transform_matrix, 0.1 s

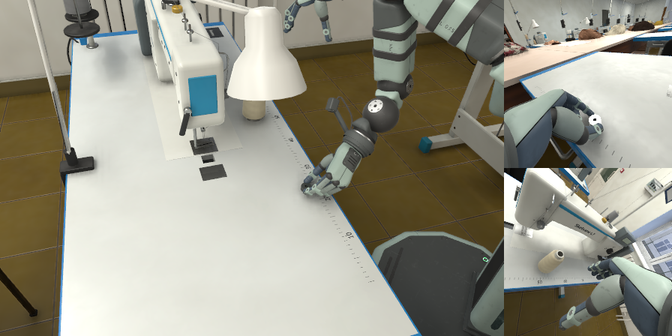R 527 98 215, 0 0 -100, 100 0 0, 81, tips 13 -10 103, 18 89 104, 3 90 105, -11 90 102. L 394 344 10, 62 24 -75, 35 -94 -1, 8, tips 15 -25 104, 14 -53 104, 5 -37 58, -9 -34 52. Camera 201 946 592, 36 -67 -65, -87 -49 2
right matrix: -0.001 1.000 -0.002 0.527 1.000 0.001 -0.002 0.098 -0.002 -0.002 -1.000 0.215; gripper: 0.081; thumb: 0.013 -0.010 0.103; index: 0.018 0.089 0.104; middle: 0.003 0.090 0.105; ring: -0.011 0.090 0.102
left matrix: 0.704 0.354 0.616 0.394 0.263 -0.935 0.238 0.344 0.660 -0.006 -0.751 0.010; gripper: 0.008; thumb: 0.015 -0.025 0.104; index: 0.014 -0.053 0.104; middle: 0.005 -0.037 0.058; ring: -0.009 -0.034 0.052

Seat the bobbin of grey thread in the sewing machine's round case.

right matrix: 0.000 1.000 -0.001 0.527 1.000 0.000 -0.001 0.098 -0.001 -0.001 -1.000 0.215
left matrix: 0.704 0.355 0.615 0.394 0.263 -0.935 0.238 0.344 0.659 -0.006 -0.752 0.011; gripper: 0.000; thumb: 0.014 -0.031 0.102; index: 0.015 -0.046 0.102; middle: 0.005 -0.037 0.055; ring: -0.009 -0.034 0.049
